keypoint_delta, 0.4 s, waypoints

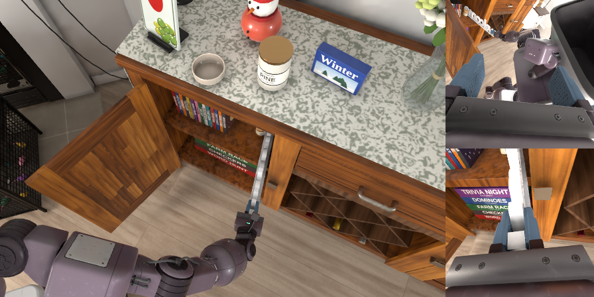R 46 1273 343, 24 26 94, 97 -1 -24, 16. L -944 617 274, 98 19 -1, 7 -42 -91, 94. Camera 1805, -5 91 41, 100 5 0

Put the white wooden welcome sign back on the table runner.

R541501482470499500456499513 L500500500
